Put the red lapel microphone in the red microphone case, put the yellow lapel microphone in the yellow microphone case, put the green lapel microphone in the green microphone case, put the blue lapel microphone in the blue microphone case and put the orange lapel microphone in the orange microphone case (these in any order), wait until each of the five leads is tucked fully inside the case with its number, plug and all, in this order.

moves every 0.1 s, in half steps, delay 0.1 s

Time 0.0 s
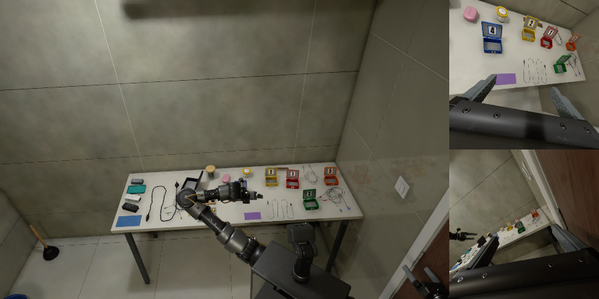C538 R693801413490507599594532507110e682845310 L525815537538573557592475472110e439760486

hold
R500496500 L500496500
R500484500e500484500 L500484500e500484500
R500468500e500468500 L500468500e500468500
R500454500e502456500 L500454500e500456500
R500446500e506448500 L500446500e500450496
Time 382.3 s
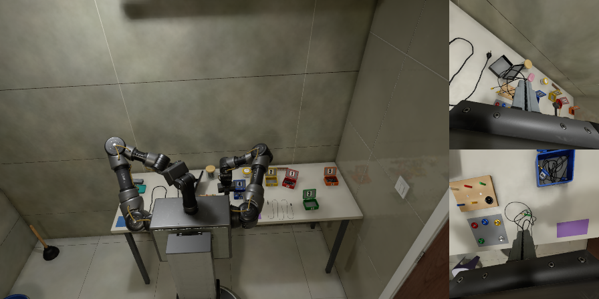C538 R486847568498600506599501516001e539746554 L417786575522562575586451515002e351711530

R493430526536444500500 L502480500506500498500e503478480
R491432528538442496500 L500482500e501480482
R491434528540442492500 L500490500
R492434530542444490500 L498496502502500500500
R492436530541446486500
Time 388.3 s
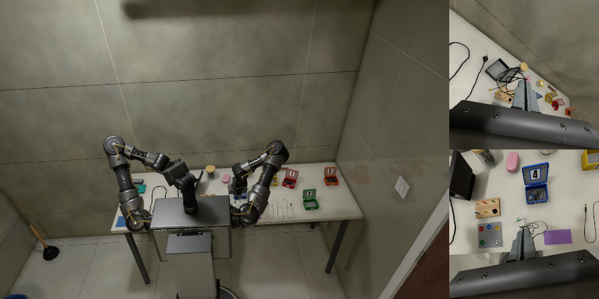C538 R499836558489591539599510504003e554736545 L417782575522559578586450513002e351707527

R452548470475564519500
R449546483477562515500
R448546497477562513500
R448546509479562513500
R453546522479562511500e457536522
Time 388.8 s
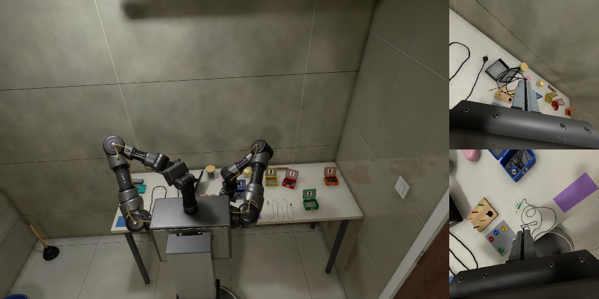C538 R486849555494597524583518447003e535743554 L417782575522559578586450513002e351707527

R460544532480562509500e463534518
R468544540480562507500e473538515
R478546545480564505500e481542513
R492546548480564503500
R504546548482562501500
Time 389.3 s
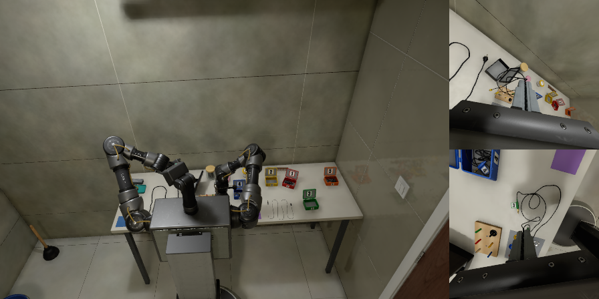C538 R479861566498600508539508408003e528754558 L417782575522559578586450513002e351708527

R516546547486564501500
R526546543490566500500
R538546532494566500500
R541546524498564500500
R539540514500554500500e526532497
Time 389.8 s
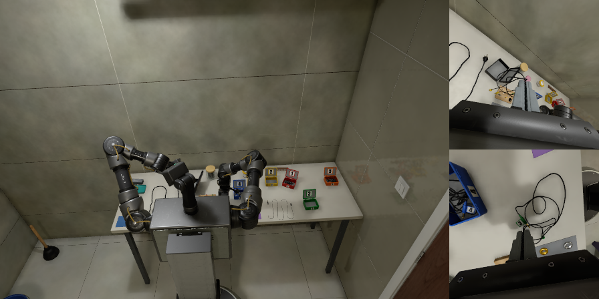C538 R486873576499600499480499402003e532767559 L417782576522559578586450513002e351708527

R530530507502542498517 Le500498502
R518516503502524500500
R506508500
hold
hold
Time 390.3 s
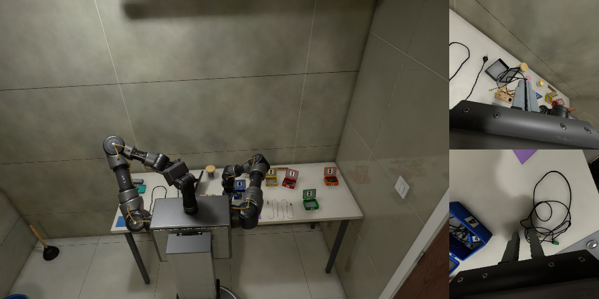C538 R490878577499600500461500408020e535771558 L417782575522559578586450513002e351707527

hold
R500496500
R500484500
R500472500
R500464500
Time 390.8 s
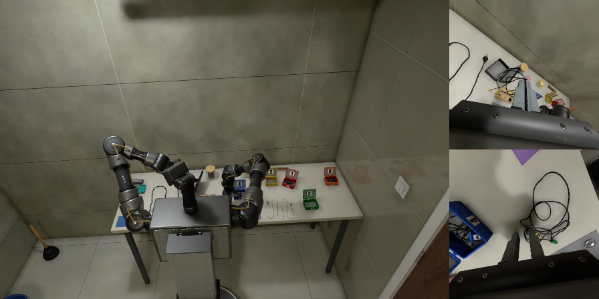C538 R490875577499600500461500408020e536769558 L417782576522559578586450513002e351707527

R500464498
R500464500
R500468500
R500480500
hold
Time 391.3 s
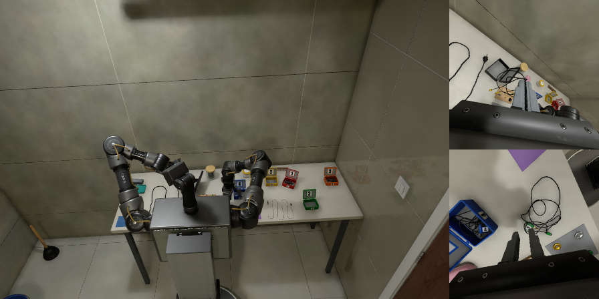C538 R490867576499600500461500408020e538763557 L417782575522559578586450513002e351707527

hold
hold
hold
hold
hold
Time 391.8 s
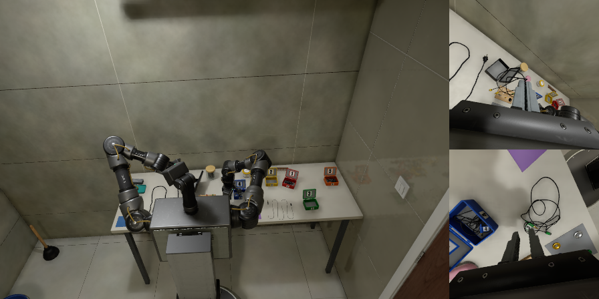C538 R490867576499600500461500408020e537763557 L417782575522559578586450513002e351707527

hold
hold
hold
hold
hold
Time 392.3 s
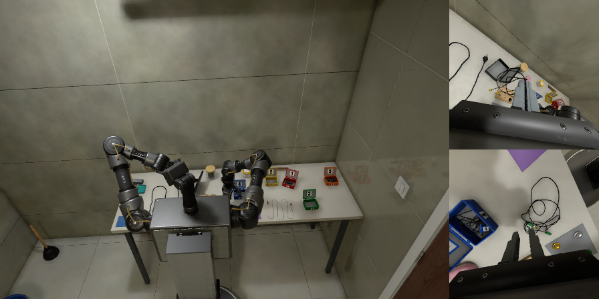C538 R490867576499600500461500408020e537763557 L417782575522559578586450513002e351707527

R502496494500484500540
R501492488500466500540e498482498
R501490484500450500540e498474498
R501490480500438498540
R501492480500434498540
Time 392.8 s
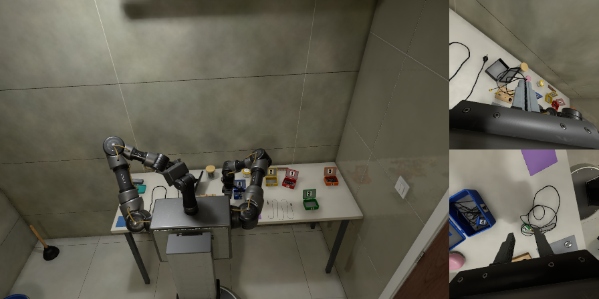C538 R490865573500600500494500400054e537759557 L417782575522559578586450513002e351708527

R501496480500432500540
R501498482500432500540e508496498
R503502482500434500528e512506497
R503502482500434500500
R501502482500432500500e508508500
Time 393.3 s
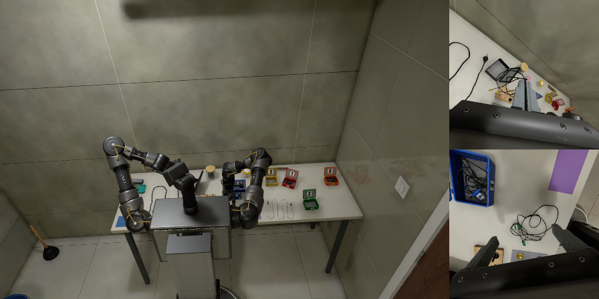C538 R491865568500600500553500415110e538758556 L417782575522559578586450513002e351708526

R501502482500432500500e510512500
R501502482500434500500e506506500
R503502482500434500500
R501502482500432500500
R501502480500434500500
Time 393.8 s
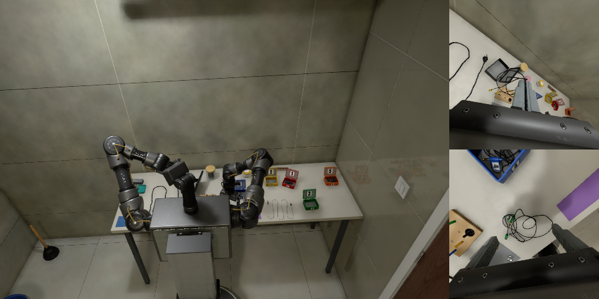C538 R491865564500600500592500461110e539759556 L417782576522559578586450513002e351707527

R501500482500438500500e504502500
R501500486500448500500e510512498
R502500490500460500500e510512498
R502502494500478500500e504506500
hold
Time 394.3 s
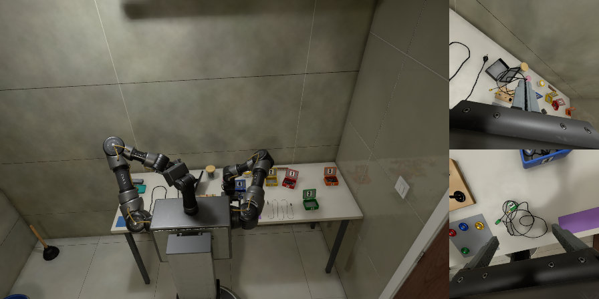C538 R492865561500600500600500502110e541760556 L417782576522559578586450513002e351708527

hold
hold
R500498500
hold
hold
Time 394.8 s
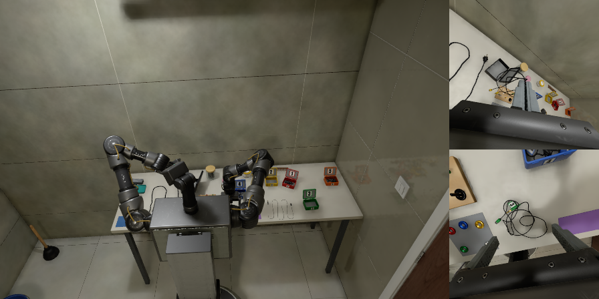C538 R491865561500600500600500502110e540760556 L417782575522559578586450513002e351707527

R498510500500500496500
R496526500500500492500
R494540498500500490500 L500500500
R496544500500500492500
R498540500
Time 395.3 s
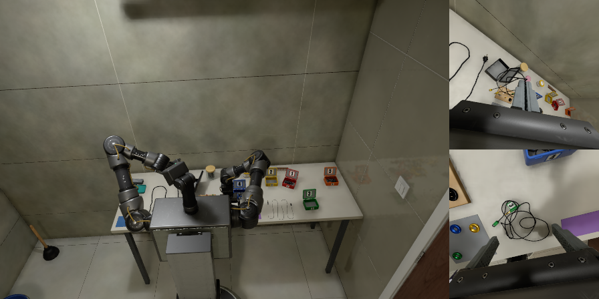C538 R490873561506600499600494502110e534766558 L417782575522559578586450513002e351707527

R500532498500500498500
R500520498
R500510498
hold
hold
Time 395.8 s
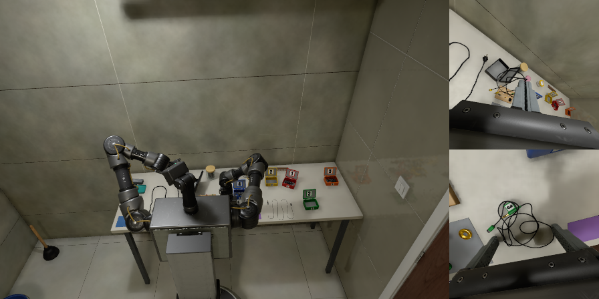C538 R491877560507600499600493502110e533770559 L417782575522559578586450513002e351707527

hold
hold
R500504500
R500508500e502514500
R500510500e508524498
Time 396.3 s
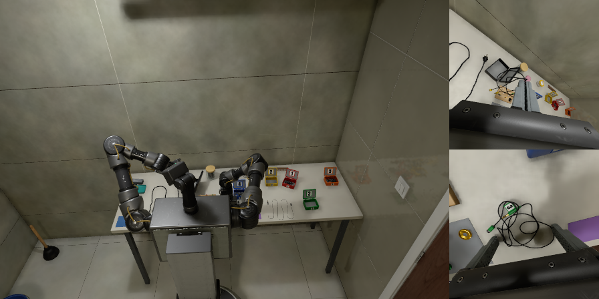C538 R491878560507600499600493502110e533771559 L417782575522559578586450513002e351707527

R500508500e508522498
R500500500e500500500 L500500500
Re492490502
hold
hold
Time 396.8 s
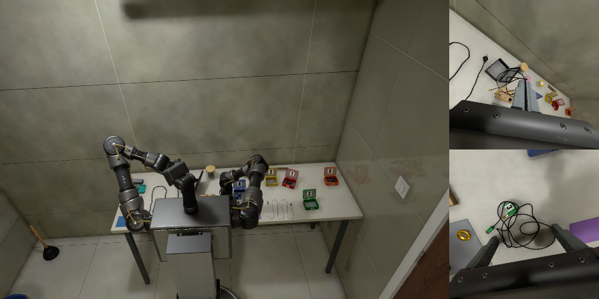C538 R490879560507600499600493502110e533772559 L417782575522559578586450513002e351708527

hold
hold
hold
R512500499
R522502501
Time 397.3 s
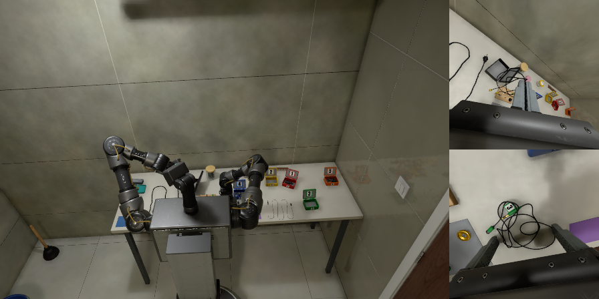C538 R491879560507600499600493502110e534772558 L417782575522559578586450513002e351708527

R522504501500500508500
R514506499501500514500
R504504500
R500502500500500504500
hold
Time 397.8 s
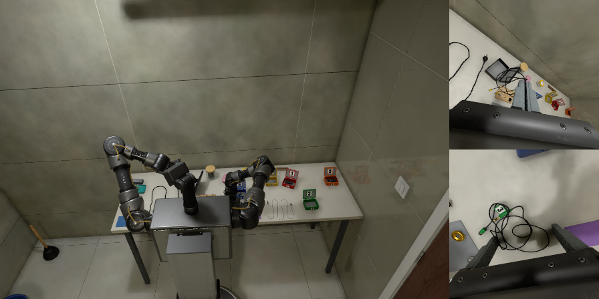C538 R494880560500600500600500502110e542773556 L417782575522559578586450513002e351708527

hold
hold
hold
R500504500
R500508500
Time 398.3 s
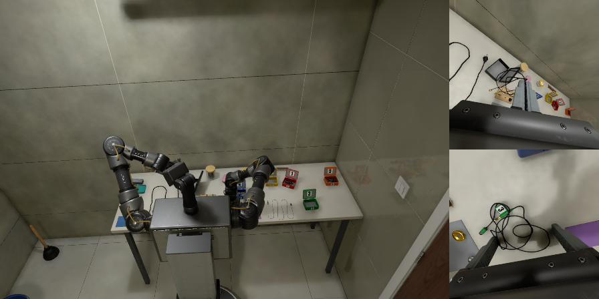C538 R494880560500600500600500502110e542773556 L417782575522559578586450513002e351708527

R500500500
hold
hold
R500500500
hold
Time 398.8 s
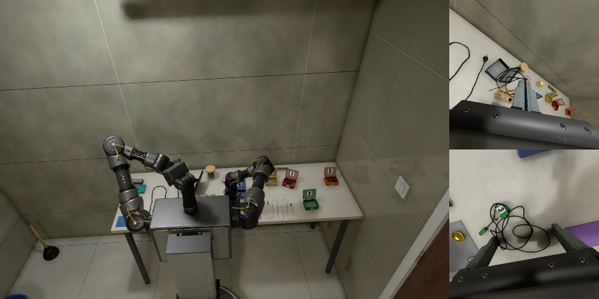C538 R494880561500600500600500502110e542773556 L417782576522559578586450513002e351708527

hold
hold
R500500500500500500495
hold
hold
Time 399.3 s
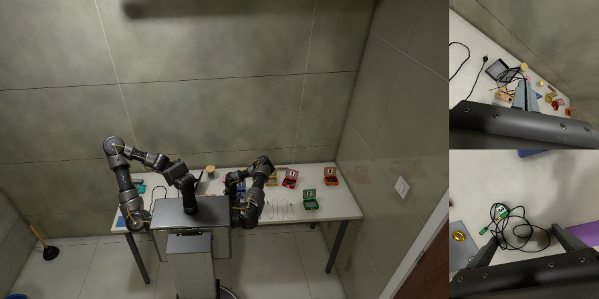C538 R494880560500600500600500502108e542773556 L417782575522559578586450513002e351708527

hold
R500500500500500500495
hold
R500500500500500500495
hold
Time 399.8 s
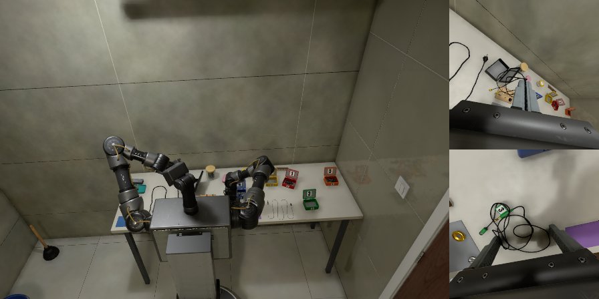C538 R494880561500600500600500502095e542773556 L417782575522559578586450513002e351708527

R500500500500500500495
hold
R500500500500500500495
hold
R500500500500500500495
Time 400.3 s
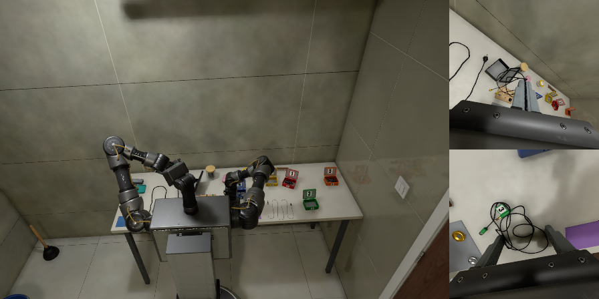C538 R494880561500600500600500502085e542773556 L417782575522559578586450513002e351708527

hold
R500500500500500500495
hold
R500500500500500500495
hold
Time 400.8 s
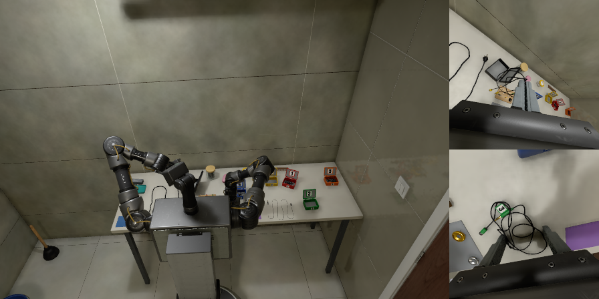C538 R494880561500600500600500502070e542773556 L417782575522559578586450513002e351708527

R500500498500500500495
hold
R500500500500500500495
hold
R500500500500500500495
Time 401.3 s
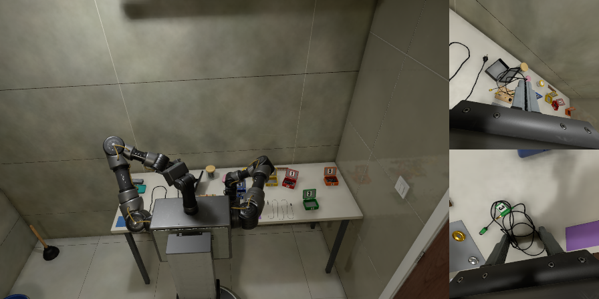C538 R494880561500600500600500502060e542773556 L417782575522559578586450513002e351708527

hold
R500500500500500500495
hold
R500500500500500500495
hold
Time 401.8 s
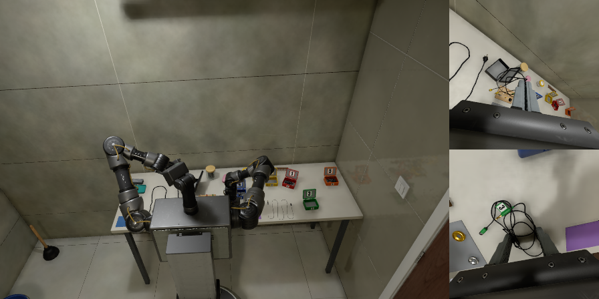C538 R494880561500600499600500502045e542773556 L417782575522559578586450513002e351708527

R500500500500500500495
hold
R500500500500500500495
hold
R500500500500500500495
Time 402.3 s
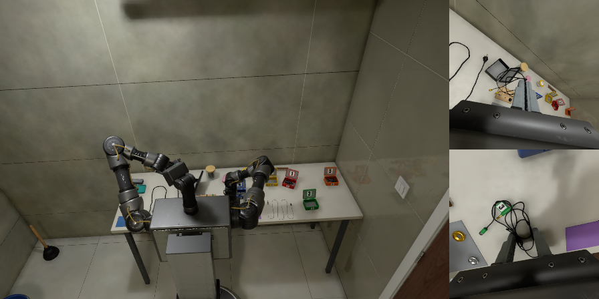C538 R494880561500600499600500502035e542773556 L417782575522559578586450513002e351708527

hold
R500500500500500500495
hold
R500500500500500500495
hold
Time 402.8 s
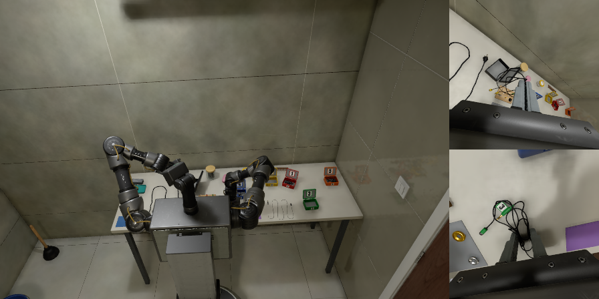C538 R494880561500600499600500502020e542773556 L417782575522559578586450513002e351708527

R500500498500500500495
hold
R500500500500500500495
hold
R500500500500500500497
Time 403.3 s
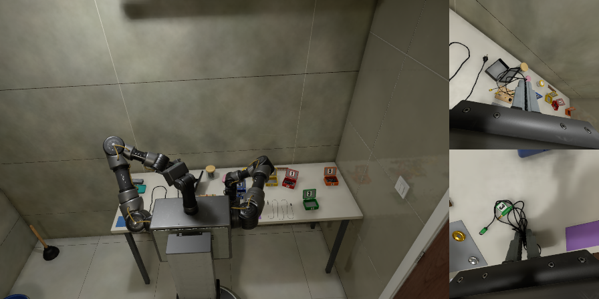C538 R494880561500600499600500502010e542773556 L417782575522559578586450513002e351708527

hold
R500500500500500500497
hold
hold
hold
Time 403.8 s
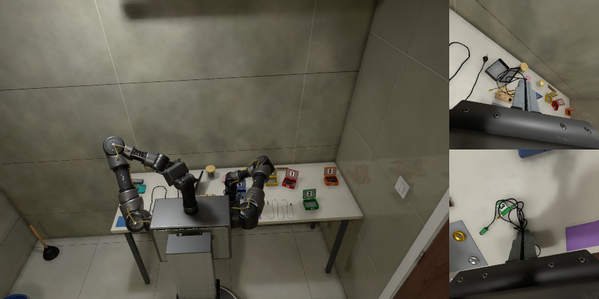C538 R494880561500600499600500502003e542773556 L417782575522559578586450513002e351708527

hold
R502500500500500500505
hold
hold
hold
